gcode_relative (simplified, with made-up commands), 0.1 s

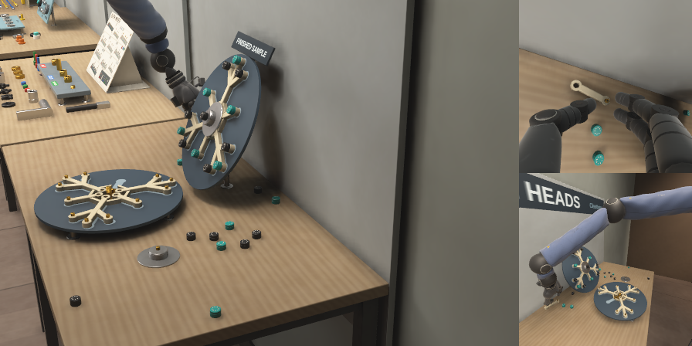R 999 -375 78, 21 -49 -85, -34 -85 40, 30, tips 0 -27 176, 15 25 178, -15 25 178. Base. Camera -594 -1781 822, 73 56 -39, 60 -80 -2

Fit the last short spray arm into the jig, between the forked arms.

G91 G1 X4.6 Y-6.3 Z-5.3 A0.0 B0.0 C0.0 S29.8
